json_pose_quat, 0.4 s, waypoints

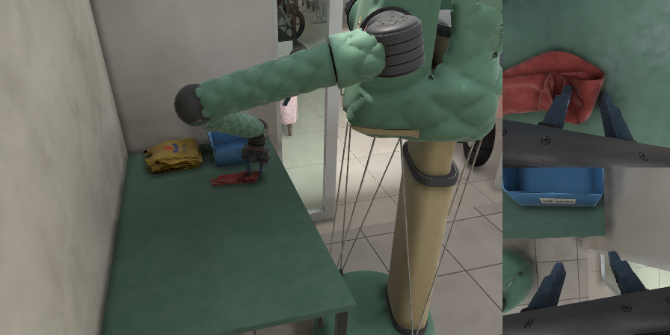R 398 -511 223, 38 -7 -92, 44 -87 24, 60. L 504 -172 27, 11 -3 -99, -97 19 -11, 40. Base. Camera 303 1301 923, 12 -86 -50, -99 -10 -7
{"right": {"position": [0.398, -0.511, 0.223], "rotation": [0.082, 0.950, 0.246, 0.177], "gripper": 0.060}, "left": {"position": [0.504, -0.172, 0.027], "rotation": [0.033, -0.634, 0.771, -0.046], "gripper": 0.040}, "base": [0.000, 0.000, 0.000]}

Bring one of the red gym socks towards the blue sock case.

{"right": {"rotation": [0.083, 0.948, 0.250, 0.177]}, "left": {"position": [0.505, -0.172, 0.024], "rotation": [0.031, -0.634, 0.772, -0.041]}}
